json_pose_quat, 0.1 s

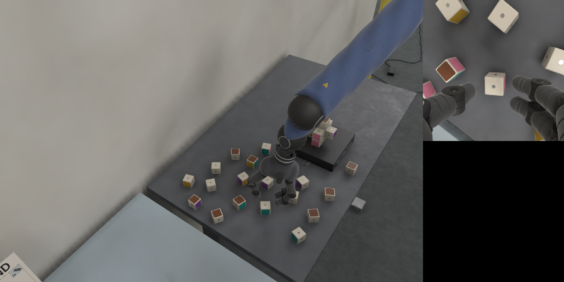R 675 25 75, 14 15 -98, -71 -68 -21, 45, tips 0 -34 177, 15 33 178, -15 33 178. Base. Camera 199 557 1013, 59 -41 -70, -64 -77 -8
{"arm": {"position": [0.675, 0.025, 0.075], "rotation": [0.097, -0.915, 0.390, -0.037], "gripper": 0.045, "thumb": [0.000, -0.034, 0.177], "index": [0.015, 0.033, 0.178], "middle": [-0.015, 0.033, 0.178]}, "base": [0.000, 0.000, 0.000]}

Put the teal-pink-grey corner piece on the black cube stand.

{"arm": {"position": [0.673, 0.034, 0.074], "rotation": [0.099, -0.926, 0.361, -0.037], "thumb": [0.000, -0.034, 0.176]}}
